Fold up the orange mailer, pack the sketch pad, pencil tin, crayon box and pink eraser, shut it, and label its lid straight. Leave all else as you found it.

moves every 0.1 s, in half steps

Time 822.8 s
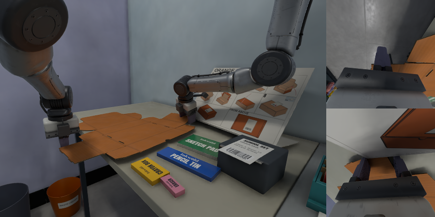C513 R530559447516592536550524417060e582498377 L416567381495600505579500561000e447477316

hold
hold
hold
hold
hold
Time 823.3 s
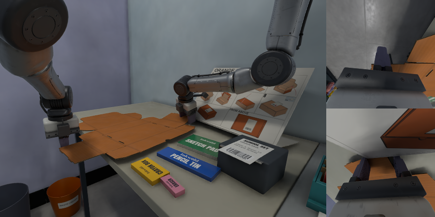C513 R530559447516592536550524417060e582498377 L416567381495600505579500561000e447477316

hold
hold
hold
hold
hold
hold
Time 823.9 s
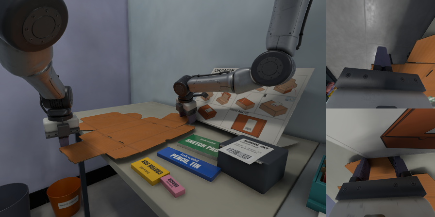C513 R530559447516592536550524417060e582498377 L416567381495600505579500561000e447477316

hold
hold
hold
hold
hold
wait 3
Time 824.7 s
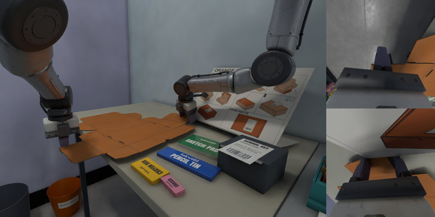C513 R530559447516592536550524417060e582498377 L416567381495600505579500561000e447477316

hold
hold
hold
hold
hold
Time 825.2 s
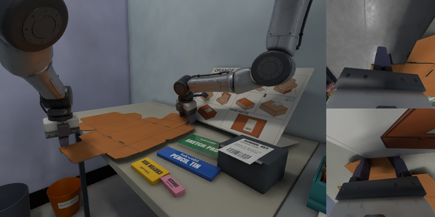C513 R530559447516592536550524417060e582498377 L416567381495600505579500561000e447477316

hold
hold
hold
hold
hold
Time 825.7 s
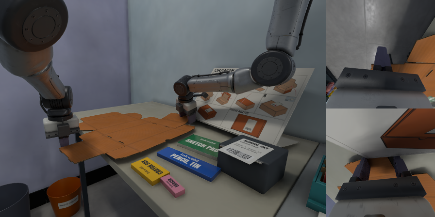C513 R530559447516592536550524417060e582498377 L416567381495600505579500561000e447477316

hold
hold
hold
hold
hold
hold
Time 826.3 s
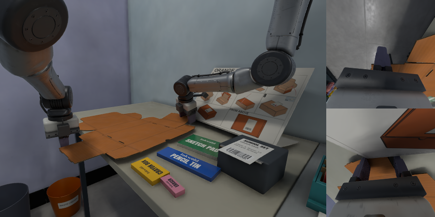C513 R530559447516592536550524417060e582498377 L416567381495600505579500561000e447477316

hold
hold
hold
hold
hold
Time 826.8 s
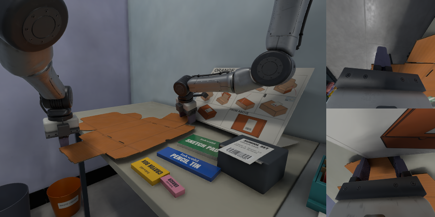C513 R530559447516592536550524417060e582498377 L416567381495600505579500561000e447477316

hold
hold
hold
hold
hold
hold
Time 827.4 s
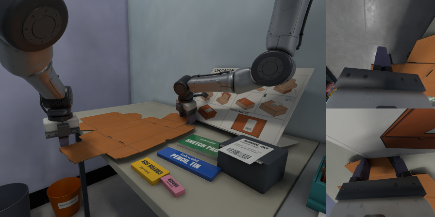C513 R530559447516592536550524417060e582498377 L416567381495600505579500561000e447477316

hold
hold
hold
hold
hold
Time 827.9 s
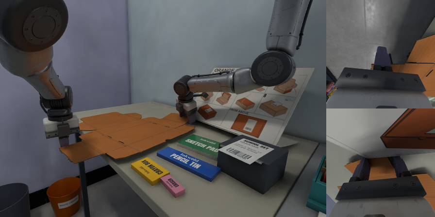C513 R530559447516592536550524417060e582498377 L416567381495600505579500561000e447477316

hold
hold
hold
hold
hold
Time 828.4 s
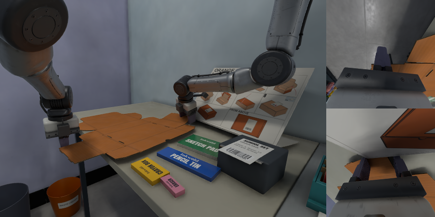C513 R530559447516592536550524417060e582498377 L416567381495600505579500561000e447477316

hold
hold
hold
hold
hold
hold
